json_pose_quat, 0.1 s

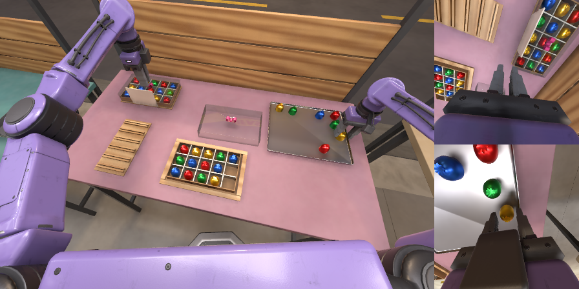R 513 -516 886, -1 0 -100, -25 -97 0, 42. L 673 242 1032, 0 0 -100, 100 -8 0, 17. Base. Head -2 58. Camera 120 -3 1461, 53 -2 -85, -3 -100 0
{"right": {"position": [0.513, -0.516, 0.886], "rotation": [0.001, 0.992, -0.126, -0.003], "gripper": 0.042}, "left": {"position": [0.673, 0.242, 1.032], "rotation": [0.001, -0.734, -0.679, -0.001], "gripper": 0.017}, "base": [0.000, 0.000, 0.000], "head": [-0.035, 1.011]}

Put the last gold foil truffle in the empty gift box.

{"right": {"position": [0.513, -0.516, 0.881], "rotation": [0.001, 0.992, -0.126, -0.002]}, "left": {"position": [0.672, 0.242, 1.032]}}
